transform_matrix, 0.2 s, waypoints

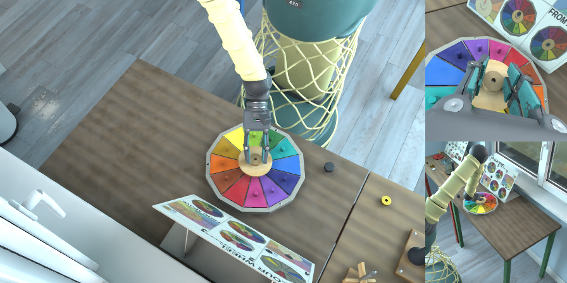R 667 131 887, 67 40 -63, 51 -86 1, 38. Camera 1171 335 1977, -39 -28 -88, -53 85 -4
matrix: 0.535 0.512 0.672 0.667 0.324 -0.859 0.396 0.131 0.780 0.006 -0.626 0.887; gripper: 0.038

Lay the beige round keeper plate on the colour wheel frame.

matrix: 0.535 0.512 0.672 0.667 0.324 -0.859 0.396 0.131 0.780 0.006 -0.625 0.885; gripper: 0.028
